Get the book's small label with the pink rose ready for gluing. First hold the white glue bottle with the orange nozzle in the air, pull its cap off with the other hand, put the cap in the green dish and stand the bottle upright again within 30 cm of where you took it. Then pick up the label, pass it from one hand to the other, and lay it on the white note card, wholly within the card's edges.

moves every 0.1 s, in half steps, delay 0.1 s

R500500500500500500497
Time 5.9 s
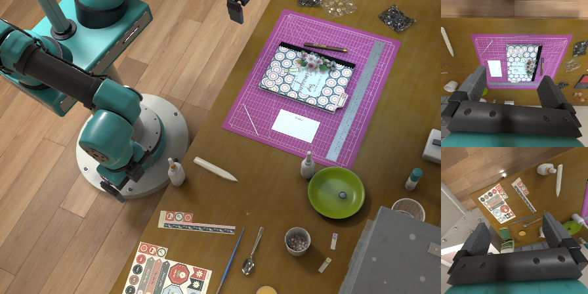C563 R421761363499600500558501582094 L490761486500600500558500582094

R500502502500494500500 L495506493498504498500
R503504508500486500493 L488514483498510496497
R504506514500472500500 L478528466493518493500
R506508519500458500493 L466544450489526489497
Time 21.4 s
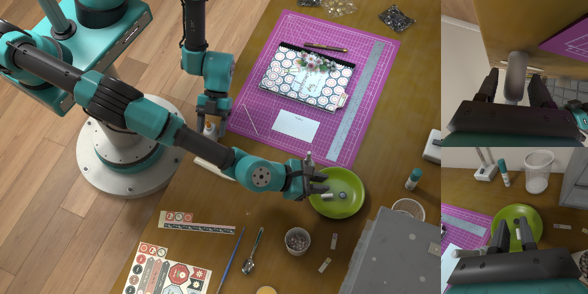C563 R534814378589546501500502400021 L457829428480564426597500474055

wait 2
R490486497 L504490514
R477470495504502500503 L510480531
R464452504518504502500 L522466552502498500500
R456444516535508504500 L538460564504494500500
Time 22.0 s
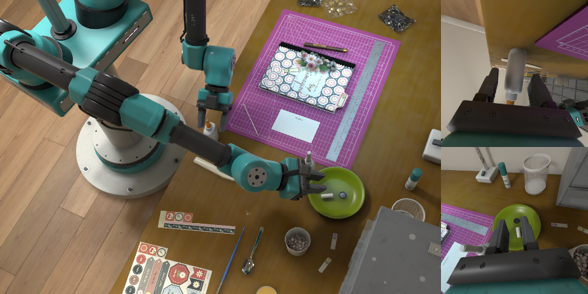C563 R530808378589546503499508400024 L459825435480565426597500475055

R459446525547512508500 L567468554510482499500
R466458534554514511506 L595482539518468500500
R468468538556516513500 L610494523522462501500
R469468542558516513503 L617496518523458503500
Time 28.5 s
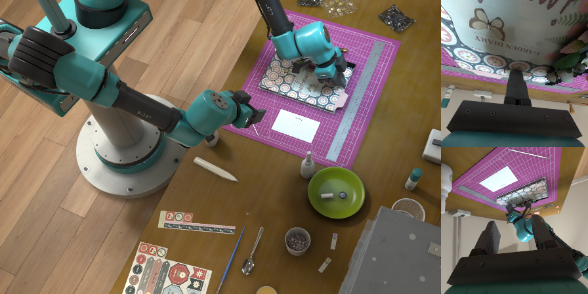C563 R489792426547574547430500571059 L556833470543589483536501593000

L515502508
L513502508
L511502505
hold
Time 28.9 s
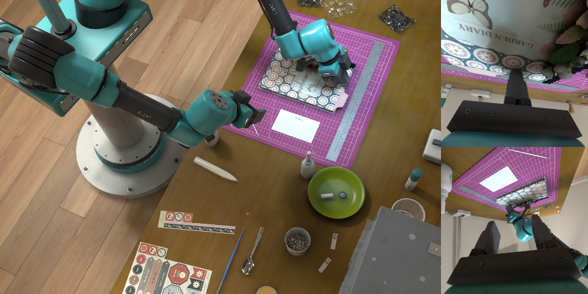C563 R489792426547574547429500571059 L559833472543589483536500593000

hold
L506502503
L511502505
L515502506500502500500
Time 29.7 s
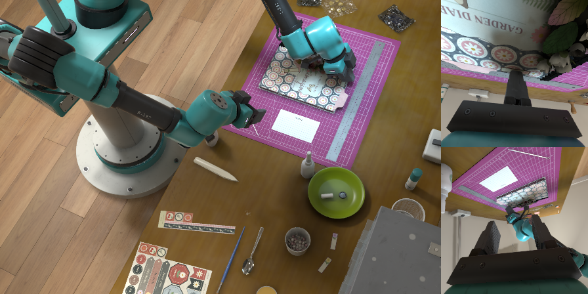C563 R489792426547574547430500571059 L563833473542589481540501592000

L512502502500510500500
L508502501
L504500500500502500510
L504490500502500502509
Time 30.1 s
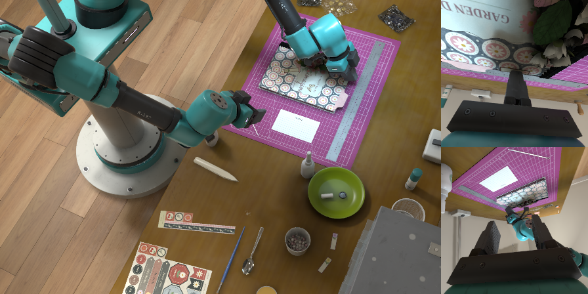C563 R489792426547574547429500571059 L564833474541589480543501590000

L506482499505500505540
L508486499508500515536
L508496497511500523540
L505500493511502521540
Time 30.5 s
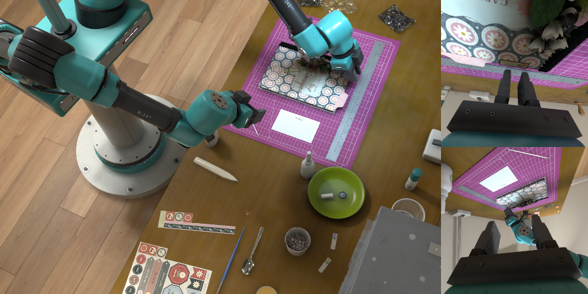C563 R489792426547574547430500571059 L566831473529595485544500590030

L503500496508502513500
hold
L502500500500500502500
L500500500
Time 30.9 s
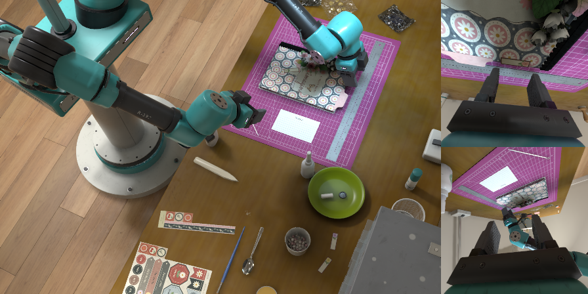C563 R489792426547574547430500571059 L566831473525596487544500590057

hold
L500498500500500500497
L498494502501498494500
L495488505501498488497
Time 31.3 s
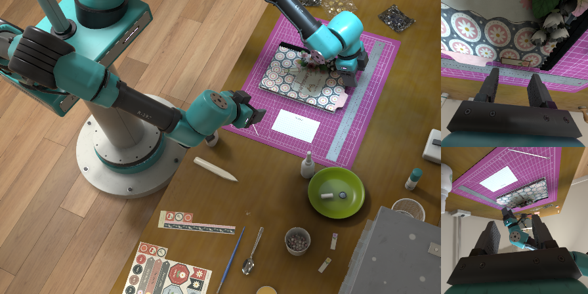C563 R489792426547574547429500571059 L566830473528595488543499590051

L491488505496498480500
L487494506491500479497
L484502504488502483500
L486506500489502491497
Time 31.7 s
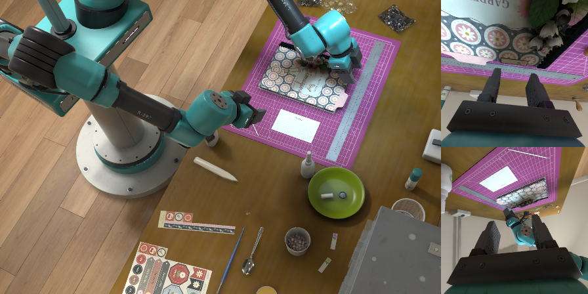C563 R489792426547574547429500571059 L564829474540590483543498590048

L494506499494502497500
L498502500498500498497
hold
L500500500498500500497
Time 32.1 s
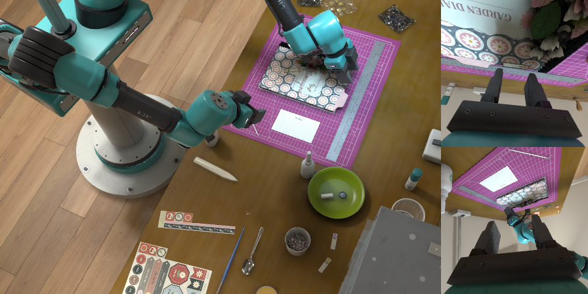C563 R489792426547574547430500571059 L563830474541589480543500590042

hold
L500500500500500500497
hold
L500500500500500500497
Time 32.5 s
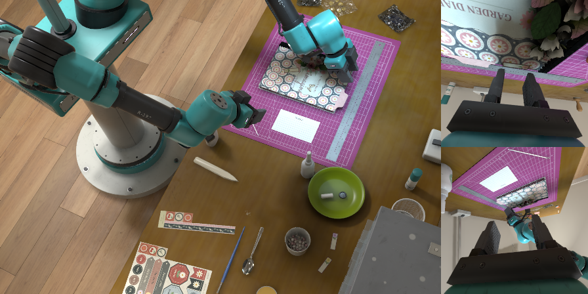C563 R489792426547574547429500571059 L563830474541589480544500590036

hold
L500500500500500500497
hold
L500502500500500500497
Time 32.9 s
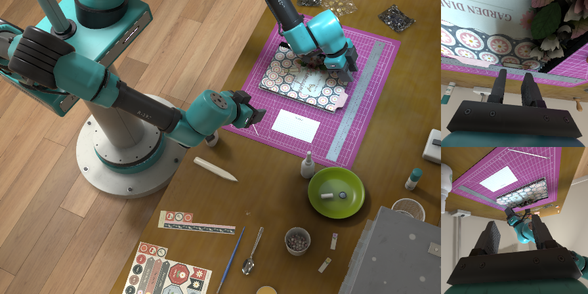C563 R489792426547574547430500571059 L563830474541589480544500590030

L500506500
L500510500500500500497
L500512500
L500510500500500500497
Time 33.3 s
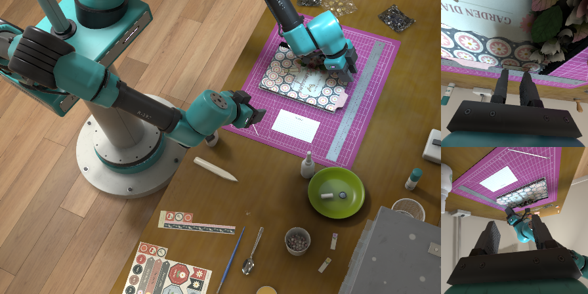C563 R489792426547574547430500571059 L563832474541589480544500590024

L500510500
L500508500500500500497
L500506500
L500504500500500500497
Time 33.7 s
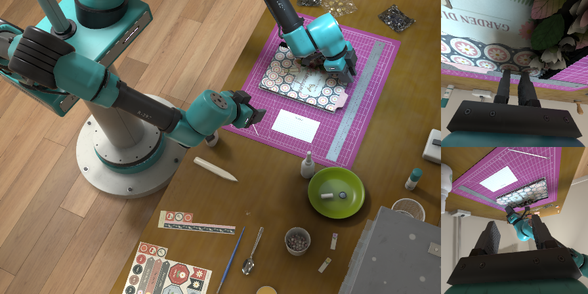C563 R489792426547574547430500571059 L563833474541589480544500590018

L500506500
L500500500500500500497
hold
L500500500500500500497
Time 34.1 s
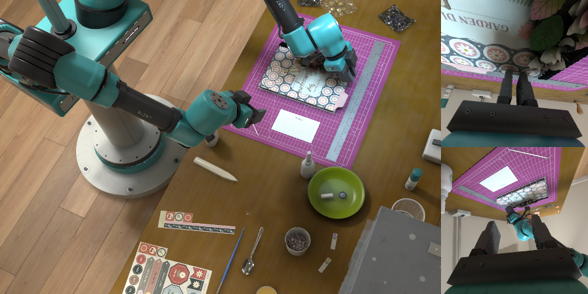C563 R489792426547574547430500571059 L563833474541589480544500590012

hold
L500500500500500500497
hold
L502500498
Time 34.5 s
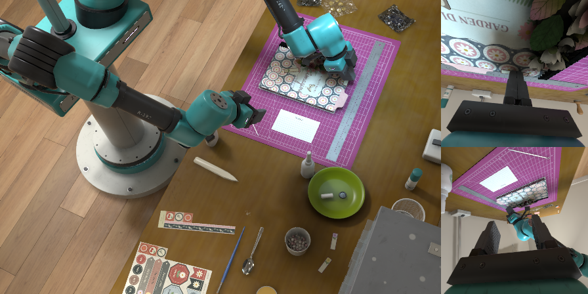C563 R489792426547574547430500571059 L563834474541589480544500590000

L504500498
L505502495502502500500
L506502497
L506502497
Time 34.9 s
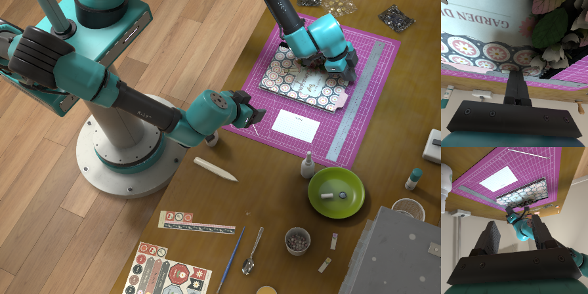C563 R489792426547574547430500571059 L564834474541589480544500590000

hold
hold
hold
L500500500
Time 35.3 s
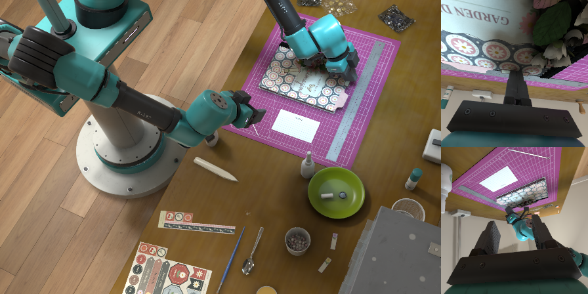C563 R489792426547574547430500571059 L564834474541589480544500590000

L500498500
hold
L500498500
hold
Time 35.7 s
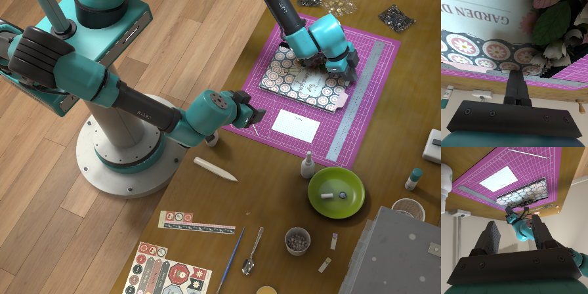C563 R489792426547574547429500571059 L564833474541589480544500590000

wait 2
L504490500502498504510
L506482499503498508540
L507488495508498515540
L511500495511498523540
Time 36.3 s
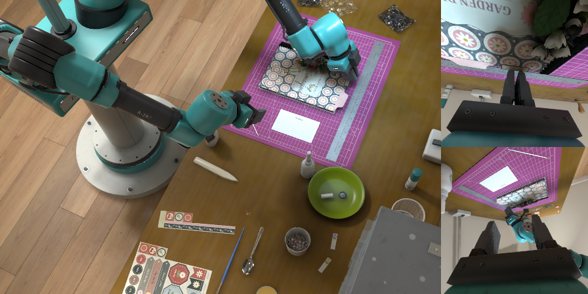C563 R489792426547574547430500571059 L565831474538591482543500590014

L507504491509498521538
L505502493506498515500
hold
L500500500502500502500
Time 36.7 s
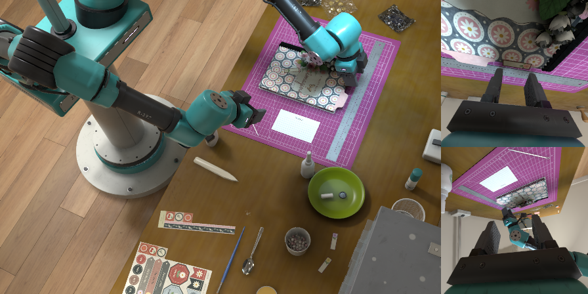C563 R489792426547574547430500571059 L566831472525596488542500591055

L500500502
hold
hold
hold
L504510500
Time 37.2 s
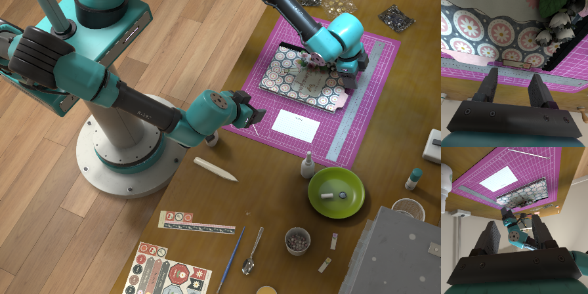C563 R489792426547574547429500571059 L566831472525596489542500591057

L508520497500498500497
L506522497
L502516500500500500496
hold
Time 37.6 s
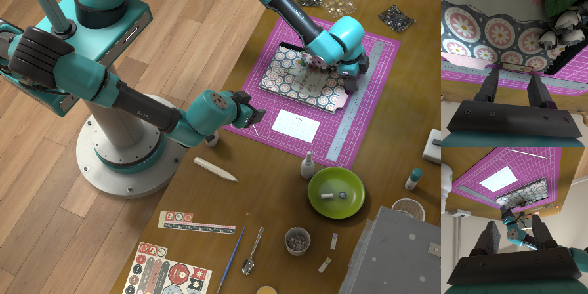C563 R489792426547574547430500571059 L567835472525596489542500591053

L500502500
L500500500500500500497
L500500500
L500500500500500500497
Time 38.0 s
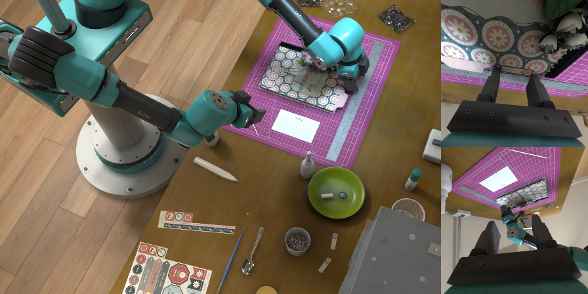C563 R489792426547574547430500571059 L568836472525596489542500591050

hold
hold
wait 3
L498486500
L496470500
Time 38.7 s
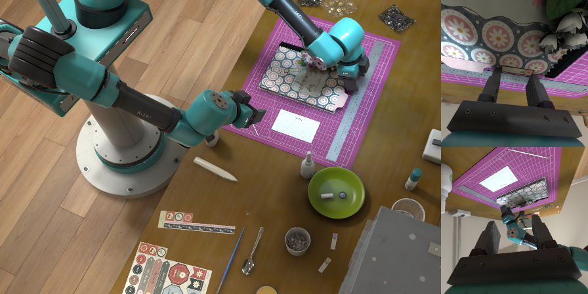C563 R489792426547574547430500571059 L567835472525596489542500591048

L484450502498496502500
L472444501497492504500
L463444494491484511500
L456460485488478518500
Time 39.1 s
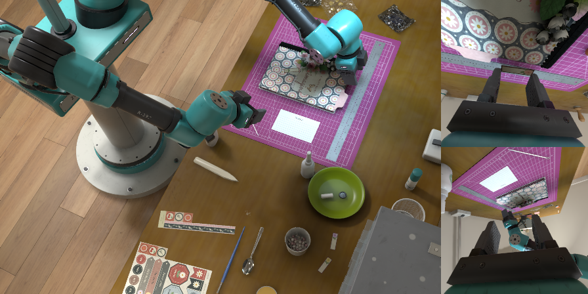C563 R489792426547574547429500571059 L563825472523596488538503593048

L455468477487474522500
L455472477487472522500
L455476477487472524500
L455480479489474524500
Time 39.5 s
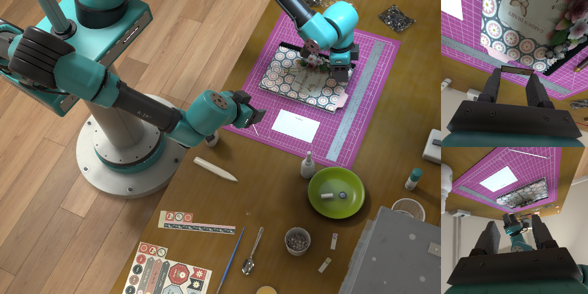C563 R489792426547574547429500571059 L553818468512598482517516597048

L455482477489474524500
L457484479489476524500
L457488479489476526500
L457490479491476527500
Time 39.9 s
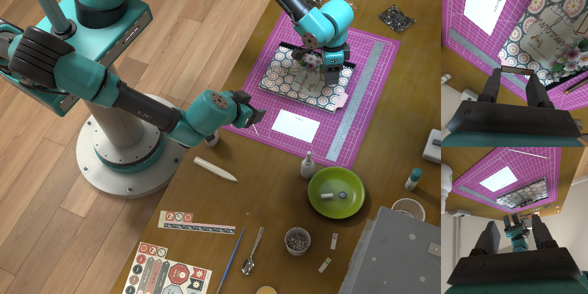C563 R489792426547574547429500571059 L544814463498597474494526596048

L457494479491476527500
L455494479492476529500
L457498479494478529500
R502502502 L457502477494478529500
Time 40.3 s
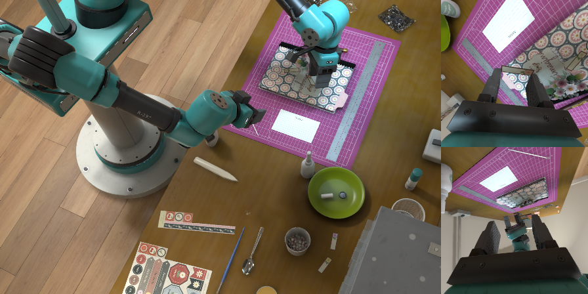C563 R489792426547574547429500571059 L534813458484593467471528592048

R509508511 L457504479495480529500
R521516522 L457506481496480531500
R530526531 L459508481496480531500
R537532536 L459510481498480531500
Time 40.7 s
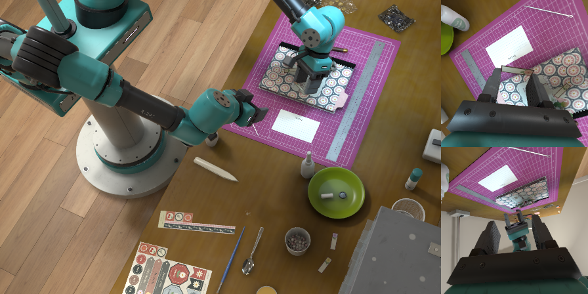C563 R493795430547574547429500571059 L524814453468585459449521583048

R541534539 L457514481498482532500
R541536541 L459516481498482532500
R539534541 L464516482500484530500
R539532541 L468516484499486528500
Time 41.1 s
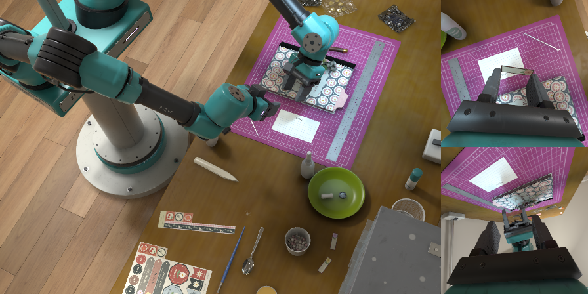C563 R501802438547574547429500571059 L516817449456577453436509576048

R532526532 L476512489500490520500
R525520523 L483508492500494514500
R512510513
hold
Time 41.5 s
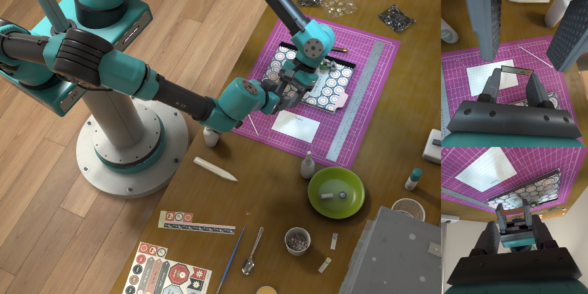C563 R507807444547574547429500571059 L511819447449570450430500572048

hold
R500500498
hold
hold
R507510505
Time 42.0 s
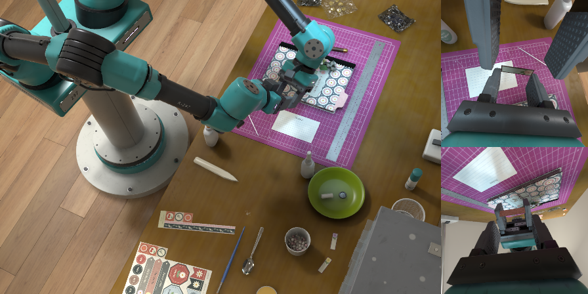C563 R507807444547574547429500571059 L511819447449570450430500572048

R511518509500500500497
R511520511 L500502500
R509518511
R507510507500500500497
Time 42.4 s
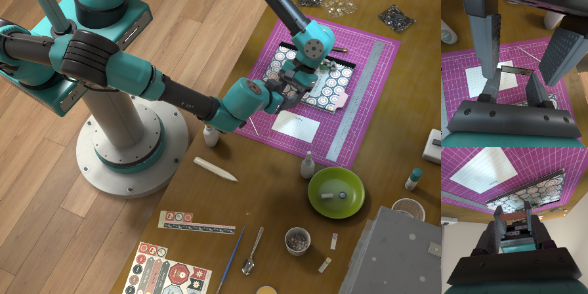C563 R509811446547574547429500571056 L511819447449570450430500572048

hold
R500500500
R500502500500500500497
hold
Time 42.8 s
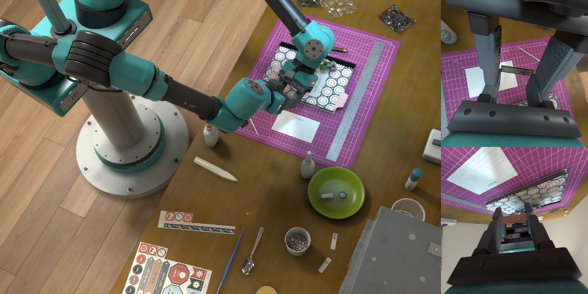C563 R510811446547574547429500571050 L511819447449570450430500572048

R500500500500500500497
hold
R500500502500500500497
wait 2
R500500500500500500496
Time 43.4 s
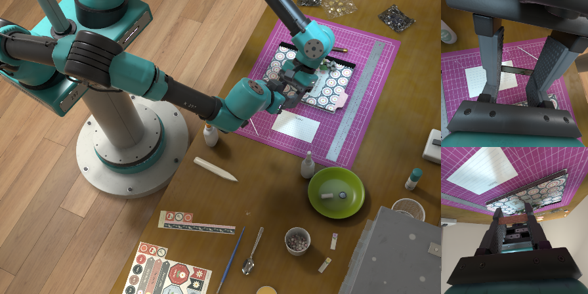C563 R510812446547574547430500571048 L511819447449570450430500572048

R500500500500500500509
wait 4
L500500500500498500510
hold
hold
hold
L504496503
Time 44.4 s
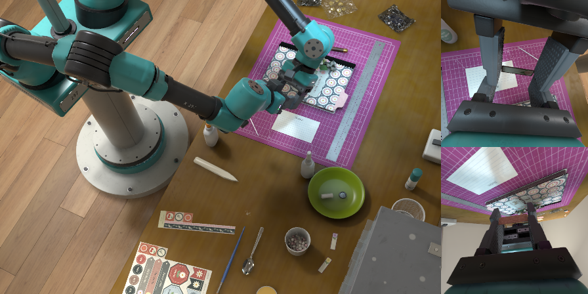C563 R510812446547574547430500571048 L511819447450570450430500571058

L512490513
L521478526
L527464543
R504506498 L525454557
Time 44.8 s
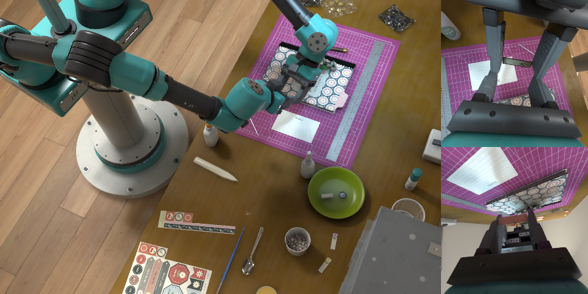C563 R510812446547574547430500571048 L515814453450570450430500571058

R509518493 L519448568
R519534488 L513448571
R528548482 L510450567
R534556478 L509460553
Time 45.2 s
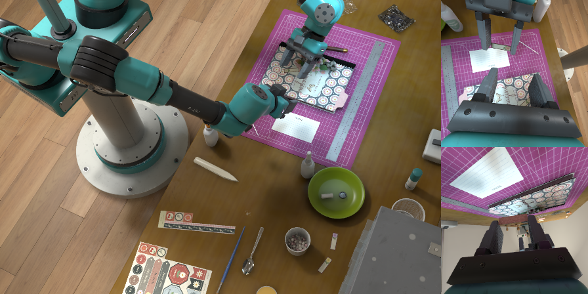C563 R515820443547574547429500571048 L519802469450570450430500571058

R534558478 L504474536
R530550480500500500500 L502486518
R522536485 L501494508
R513522492
